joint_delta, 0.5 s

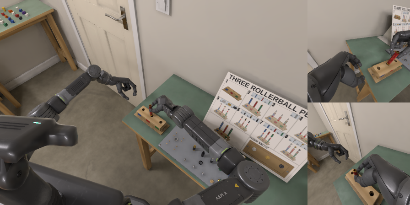R joints 71 47 -78 102 65 -30 70, 542 -54 96, -6 74 -67, 100 9 0, 2, tips 15 35 124, 16 59 125, 6 45 62, -10 43 56, -22 42 51. L joints 67 25 -54 52 104 -64 -11, 614 89 59, -37 -56 -74, -84 54 1, 30, tips 15 -25 124, 23 -69 125, 6 -69 125, -10 -40 66, -21 -39 60. Torso joints 244. Base. Camera 17 -259 868, 57 21 -79, 29 -96 -5

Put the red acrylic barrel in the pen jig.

R483503500494494521498498t501509497i501491497m500500500r500500500l500500500 L500500500500500500500501t500500500i500500500m500500500r500500500l499500500 B500500500
